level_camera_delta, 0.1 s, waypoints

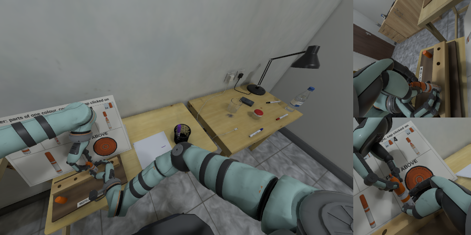R -318 548 180, -96 24 16, 16 0 99, 14, tips 13 26 104, 19 52 105, 4 53 105. L -319 493 180, 13 99 -3, 23 0 97, 9, tips 13 -28 105, 17 -51 105, 3 -48 105. Base. Camera 616, 5 74 67, 100 -7 0

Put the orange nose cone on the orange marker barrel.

R500500499500500499486t502518493i498490496m500493498 L499501500500486501502t500501499i500499500m500498500 B500500500
